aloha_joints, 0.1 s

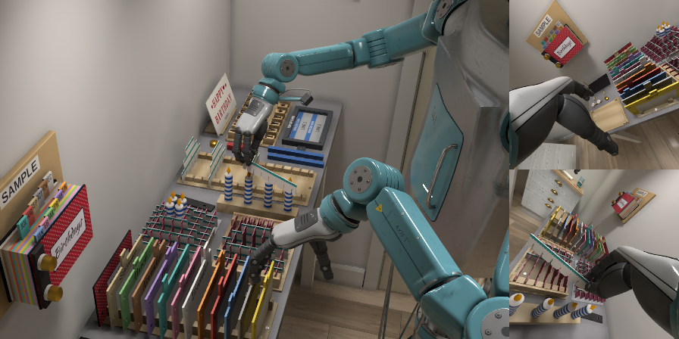R joints 26 51 -34 100 76 -52 -30, 464 -238 174, 8 12 -99, 61 78 14, 0, tips 15 40 124, 23 53 125, 6 53 125. L joints 40 59 -48 139 35 -89 64, 390 230 267, 0 0 -100, -100 0 0, 96, tips 15 12 123, 21 -106 124, 4 -106 125. Torso joints 436. Base. Camera 480 1007 1016, -2 -82 -57, -100 0 3
[0.699, 1.024, -0.841, 2.423, 0.612, -1.547, 1.116, 1.00, 0.015, 0.012, 0.123, 0.021, -0.106, 0.124, 0.004, -0.106, 0.125, 0.462, 0.892, -0.588, 1.750, 1.327, -0.903, -0.526, 0.00, 0.015, 0.040, 0.124, 0.023, 0.053, 0.125, 0.006, 0.053, 0.125, 0.436, 0.000, 0.000, 0.000]

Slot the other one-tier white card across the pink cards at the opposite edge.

[0.699, 1.025, -0.840, 2.423, 0.613, -1.546, 1.116, 1.00, 0.015, 0.012, 0.123, 0.021, -0.106, 0.124, 0.004, -0.106, 0.125, 0.570, 0.760, -0.657, 1.595, 1.392, -0.982, -0.728, 0.00, 0.015, 0.048, 0.122, 0.023, 0.051, 0.124, 0.006, 0.049, 0.123, 0.436, 0.000, 0.000, 0.000]
